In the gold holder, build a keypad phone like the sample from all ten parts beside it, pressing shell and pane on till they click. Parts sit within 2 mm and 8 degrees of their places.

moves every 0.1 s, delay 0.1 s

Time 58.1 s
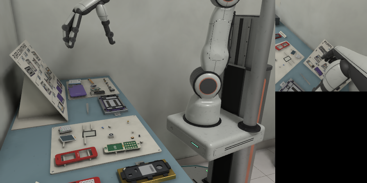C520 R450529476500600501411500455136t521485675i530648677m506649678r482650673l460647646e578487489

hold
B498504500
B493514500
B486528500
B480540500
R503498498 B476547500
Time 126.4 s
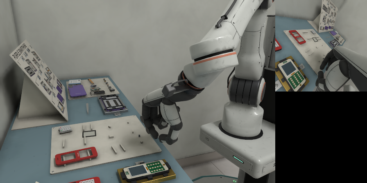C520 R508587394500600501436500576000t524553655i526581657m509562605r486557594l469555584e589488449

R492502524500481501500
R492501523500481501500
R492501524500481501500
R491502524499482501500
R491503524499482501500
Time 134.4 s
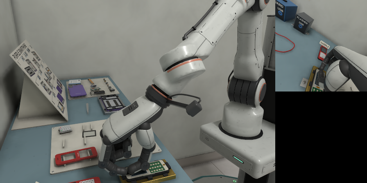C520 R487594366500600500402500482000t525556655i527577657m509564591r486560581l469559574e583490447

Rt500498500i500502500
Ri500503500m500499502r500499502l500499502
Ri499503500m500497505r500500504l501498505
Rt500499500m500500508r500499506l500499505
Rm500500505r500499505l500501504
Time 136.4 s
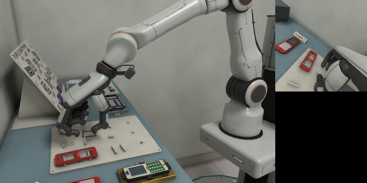C520 R452589407500600501406501466017t524540655i524594657m509562605r486557594l470555585e574490456

R469499540500497501500
R469500539500496501500
R471501536500496501500
R474503532501496501500
R481503524501496501500
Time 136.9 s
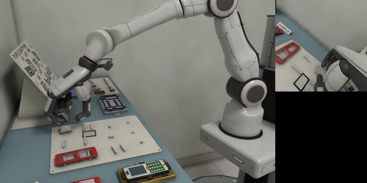C520 R437590426500600500408500460017t524540655i524594657m509562605r486557594l470555585e562495460

R489502515500497501500
R496501506
hold
hold
R501499500
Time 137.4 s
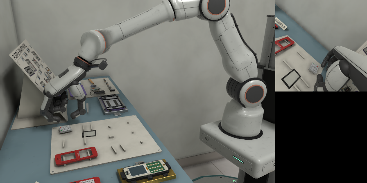C520 R431591433500600501410500456017t524540655i524594657m509562605r486557594l470555585e557497461

hold
hold
R502498500
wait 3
R501501492
R502503485
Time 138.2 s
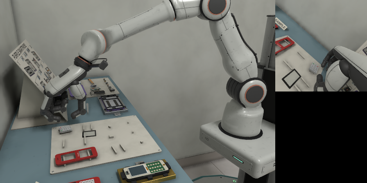C520 R431591433500600501410500456017t524540655i524594657m509562605r486557594l470555585e558497461

R503505483
R503506485
R502507490
R502508495
R502506498500499500500
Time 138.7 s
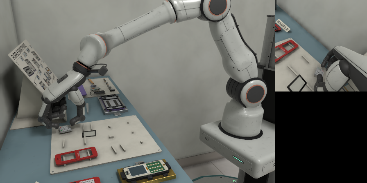C520 R432594426500600501410500456017t524540655i524594657m509562605r486557594l470555585e557498459

R501503500
hold
hold
R501499500
Rt500505500i501495500
hold
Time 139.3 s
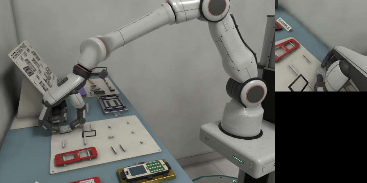C520 R432596425500600501411500455017t524540655i524594657m509562605r486557594l470555585e556498459

Ri501495500
Rt500500499i500499499
Rt500502498i500497498m500500498r500500497l500500498
Rm500499495r500500496l501500496
Rt500503499i500496499r500500496
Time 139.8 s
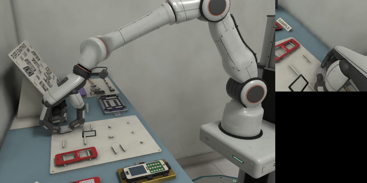C520 R432596425500600501411500455013t524542655i525591657m509562605r486557593l470555584e556498459

Rt501504499m500500495r500500496l501501496
Rm500500495r500500496l501501496
Rr500501496
Rm500500496r500501496l500501497
R501497500
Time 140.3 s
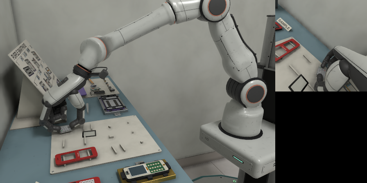C520 R432596425500600501411500455012t525542655i525590657m509561596r486557587l470556578e556498459

R501493500m500501497r499501497l500501497
R504487498500501500500
R510482494500502500500m500502498r499502498l500501498
R519483486500502500500
R530490478500502500500
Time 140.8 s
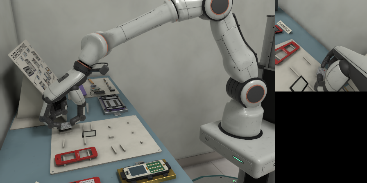C520 R433593424500600501410500456013t525542655i524590657m509562593r486558583l470558575e559496459

R537497474500502500500
R540499472500502500500
R540499471500502500500
R541499470500502499500
R541499471500502499500
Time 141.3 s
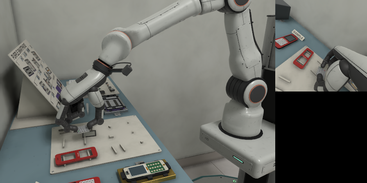C520 R452589410498600501408499460013t525542655i524590657m509563592r485559582l469559574e574490457

R540499471500502499500
R539499472500502499500
R540499471500502499500
R541499471500502499500
R539499471500502499500
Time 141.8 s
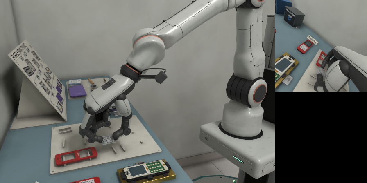C520 R474589394499600501407499464013t525542655i524590657m509563592r485559582l469559574e587487458

R540499471500502499500
R540499471500502499500
R539500472499502499500
R536501474499502499500
R529504479500502499500
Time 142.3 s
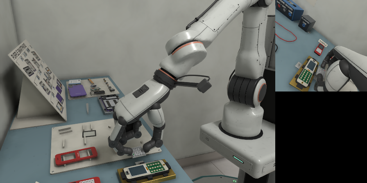C520 R493588379498600501405499467013t525542655i524590657m509563592r485559582l469559574e595486460

R520509486500502498500
R511511493
R504508498
R500504500
hold
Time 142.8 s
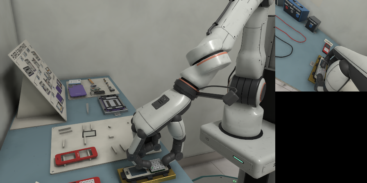C520 R505592371499600501404500470013t525542655i524590657m509563592r485559582l469559574e595486459

hold
hold
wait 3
R500500502
hold
hold
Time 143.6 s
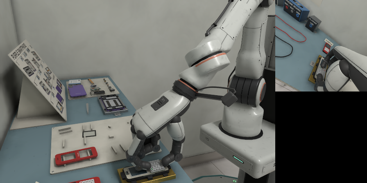C520 R505593371500600501405500470013t525542655i524590657m509563592r485559582l469559574e594486459

hold
R500500501
R500501501t499504499i501496498r500501499
hold
R500501501t500503499i501497498
Rt501501500i500499500
R500499501t501500500i500501501r500499501
